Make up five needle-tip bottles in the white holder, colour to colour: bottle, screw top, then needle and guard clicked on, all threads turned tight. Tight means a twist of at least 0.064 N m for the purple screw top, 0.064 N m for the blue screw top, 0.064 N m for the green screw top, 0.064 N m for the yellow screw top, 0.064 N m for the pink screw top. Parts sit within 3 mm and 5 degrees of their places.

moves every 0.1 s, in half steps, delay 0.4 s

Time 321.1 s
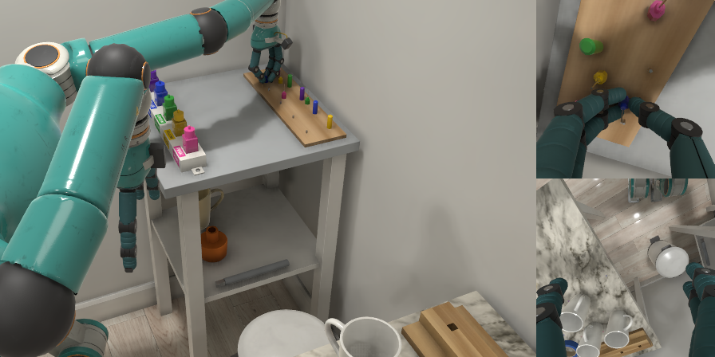C537 R459652423500600500500500600126t500425646i512574647m488574647e447619353 L505705631500600500428500431002t500511645i512492646m488491647e473644564

L424472454500512500500t500496499
L417474450500512502500
L415474452500512502500
L415474452500514502500t500495498e503464443
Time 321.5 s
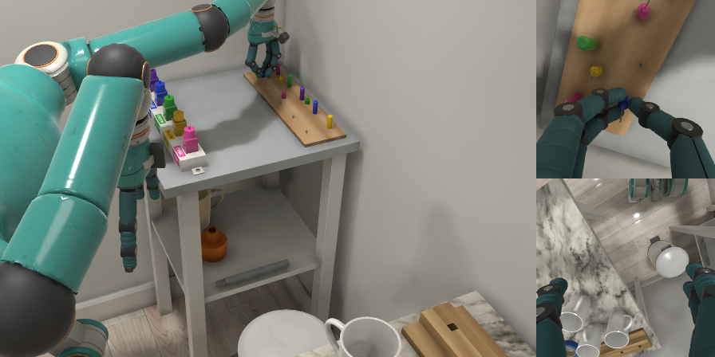C537 R459652423500600500500500600126t500425646i512574647m488574647e447619353 L501700629501600500427500432002t500511645i512492646m488491647e474640559

L415474452500514502500e497458450
L415474450500512502500
L415474452500512502500
L415474452500514502500
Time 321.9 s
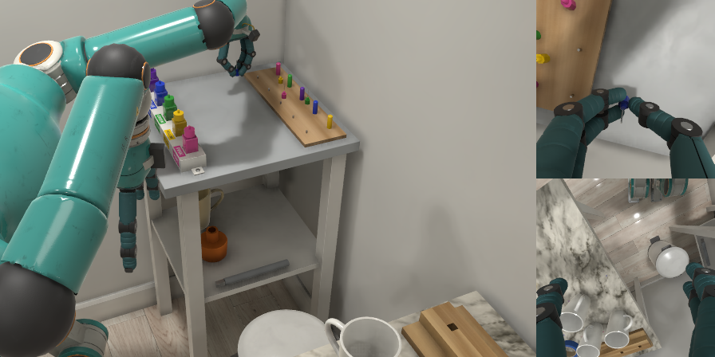C537 R459652423500600500500500600126t500425646i512574647m488574647e447619353 L484694619501600500421501439002t500511645i512493646m488492647e477631544

L415474452500514502500
L417474452500512502500e486464472
L424478456500512502500e485464478
L438486465500512502500
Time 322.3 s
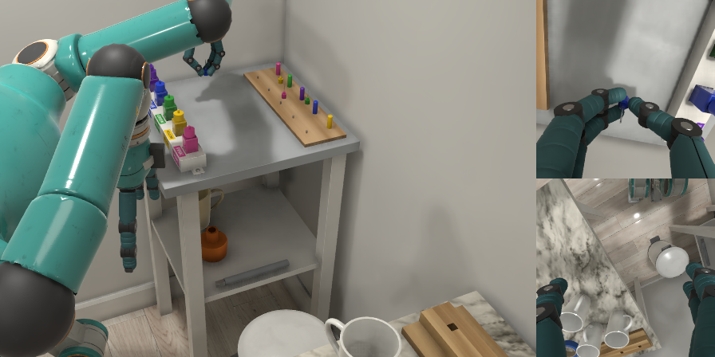C537 R459652423500600500500500600126t500425646i512574647m488574647e447619353 L465688608501600500416501447002t500511645i512492646m488491647e476623534

L460500479500510502500
L478508487500506502500
hold
hold
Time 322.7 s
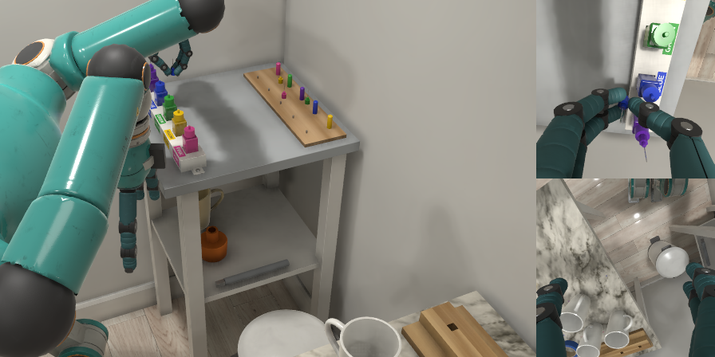C537 R459652423500600500500500600126t500425646i512574647m488574647e447619353 L447683597501600500411501455002t500511645i512492646m488491647e473615528

hold
L500502502
L502504502
L502508500
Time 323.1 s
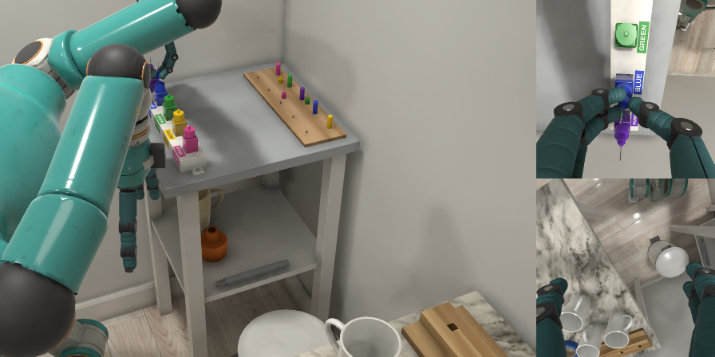C537 R459652423500600500500500600126t500425646i512574647m488574647e447619353 L441683594501600500408501460002t500511645i512492646m488491647e472613527

L502510500
L500508500
L500506500
hold
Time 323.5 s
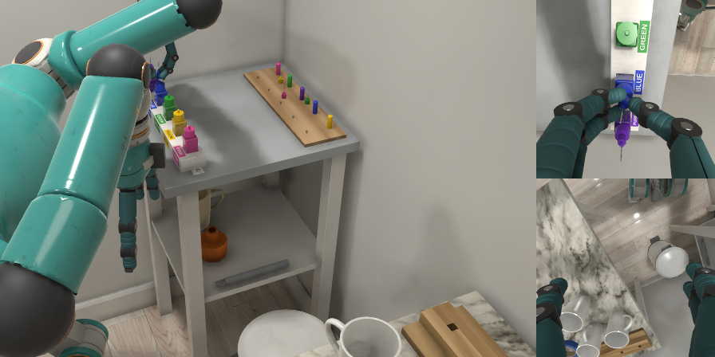C537 R459652423500600500500500600126t500425646i512574647m488574647e447619353 L441683594500600500408500460002t500511645i512492646m488491647e473614527

L500502500i500502500m500506497
L500504500
hold
L500504500
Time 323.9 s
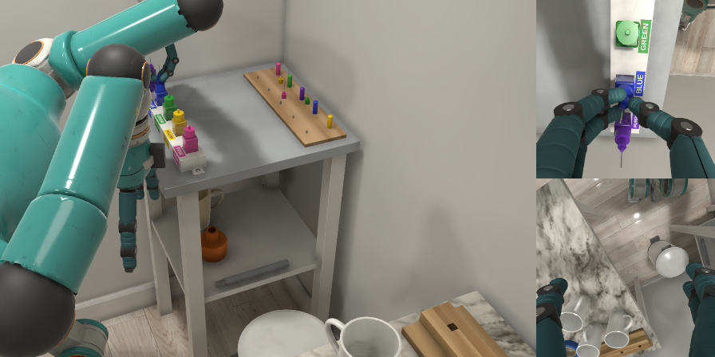C537 R459652423500600500500500600126t500425646i512574647m488574647e447619353 L441685594500600500408500460002t500511645i512492646m488491647e473614527

L500504500t500497499m500502499
L500504500
L500506500
L500506500
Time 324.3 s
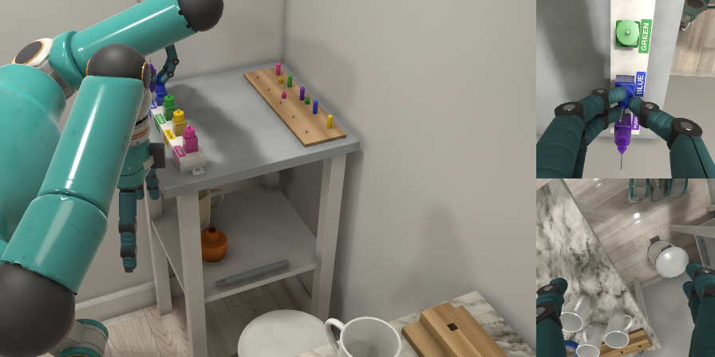C537 R459652423500600500500500600126t500425646i512574647m488574647e447619353 L441686594500600500408500460002t500511645i512492647m488492646e473615528

L500500500t500496498m500503499
hold
hold
hold
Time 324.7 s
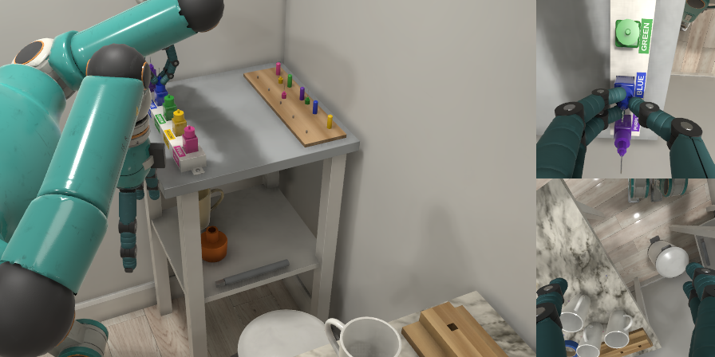C537 R459652423500600500500500600126t500425646i512574647m488574647e447619353 L441687594500600500408500460002t500511645i512492646m488492646e473615528

hold
hold
Li500502499
Lt500497499i500501499m500501499
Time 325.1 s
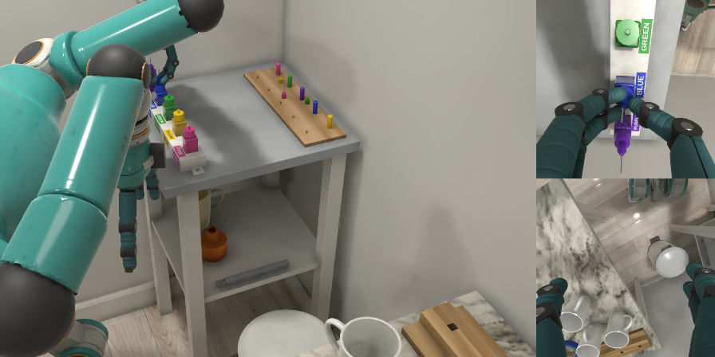C537 R459652423500600500500500600126t500425646i512574647m488574647e447619353 L441687594500600500408500460002t500511645i512492646m488492646e473615528

Lt500501500i500497500m500497500
L500500500t500504500i500493500m500494500
Lt500505501m500494501
Li500493500m500494501
Lt500502500i500497500m500497500
Lm500499500
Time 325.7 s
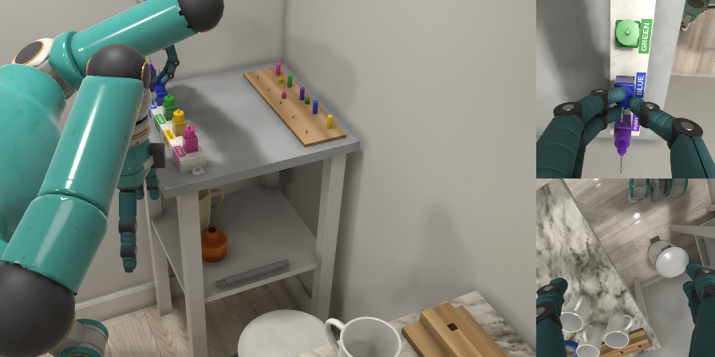C537 R459652423500600500500500600126t500425646i512574647m488574647e447619353 L441687594500600500408500460004t500512645i512491646m488490646e473615528

hold
hold
hold
L500496498
L503490497
